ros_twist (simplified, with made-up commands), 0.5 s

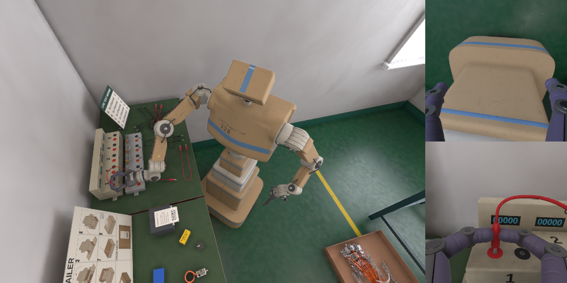R 662 -426 910, 76 -65 -1, -65 -76 1, 4, tips 0 -11 129, 0 10 130. L 26 315 501, -13 -23 -96, 99 7 -15, 126, tips 0 75 146, 0 -74 147. Base. Camera 740 268 1890, -51 -33 -80, -57 82 2

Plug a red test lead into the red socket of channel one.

right_twist: {linear: {x: -0.001, y: 0.002, z: -0.021}, angular: {x: 0.00, y: 0.00, z: 0.00}}
right_gripper: {position: 0.000}
right_thumb: {thumb_x: 0.000, thumb_y: 0.000, thumb_z: 0.000}
right_index: {index_x: 0.000, index_y: 0.000, index_z: 0.000}
left_twist: {linear: {x: 0.000, y: 0.000, z: 0.000}, angular: {x: 0.00, y: 0.00, z: 0.00}}
left_gripper: {position: 0.126}
left_thumb: {thumb_x: 0.000, thumb_y: 0.000, thumb_z: 0.000}
left_index: {index_x: 0.000, index_y: 0.000, index_z: 0.000}
cmd_vel: {linear: {x: 0.000, y: 0.000}, angular: {z: 0.000}}
